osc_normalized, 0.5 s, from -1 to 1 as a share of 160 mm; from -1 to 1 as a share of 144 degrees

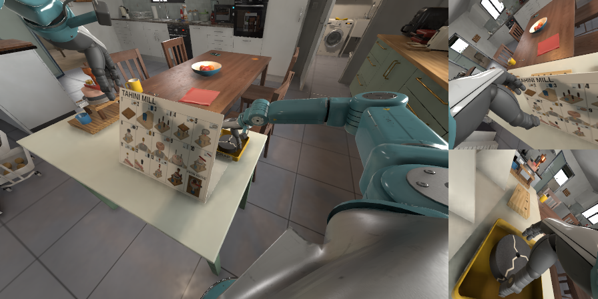R 569 -359 38, 11 2 -99, 96 25 11, 96, tips 16 -22 118, 22 101 125, 4 101 126. L 638 -40 333, 0 0 -100, -96 27 0, 67, tips 15 -6 125, 21 -87 125, 4 -87 125. Base. Camera 163 -47 493, 57 -41 -71, -59 -81 0

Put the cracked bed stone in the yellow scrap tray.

[-0.184, 0.001, 0.592, -0.004, 0.017, 0.002, -1.00, 0.008, 0.025, 0.014, -0.003, 0.021, -0.012, 0.000, 0.014, -0.013, 0.000, 0.000, 0.000, 0.000, 0.000, 0.000, -0.39, 0.000, 0.000, 0.000, 0.000, 0.000, 0.000, 0.000, 0.000, 0.000, 0.000, 0.000, 0.000]
